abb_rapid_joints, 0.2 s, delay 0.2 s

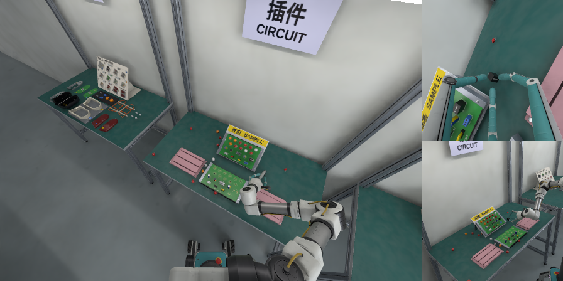R joints 62 54 -112 117 0 -93 -50, 564 -351 804, 65 -52 -55, -42 36 -83, 33, tips 0 -23 200, 20 11 200, -20 11 199. Torso joints 366. Base. Camera 74 -9 1882, 58 1 -81, 0 -100 0
MoveAbsJ [61.5,54.2,-112.2,116.6,-0.4,-92.8,-50.4], vmax, fine, tool0;
g_MoveTo 32.8;
Set_thumb [0.0,-22.8,199.8];
Set_index [19.7,11.5,199.8];
Set_middle [-19.8,11.3,199.4];
Set_torso [365.8];
Set_base [0.0,0.0,0.0];

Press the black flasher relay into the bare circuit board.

MoveAbsJ [61.5,53.9,-112.5,115.8,-1.2,-92.6,-50.8], vmax, fine, tool0;
g_MoveTo 33.1;
Set_thumb [0.0,-22.4,199.3];
Set_index [19.5,11.5,199.9];
Set_middle [-20.1,11.4,199.9];
Set_base [0.1,-0.1,0.0];
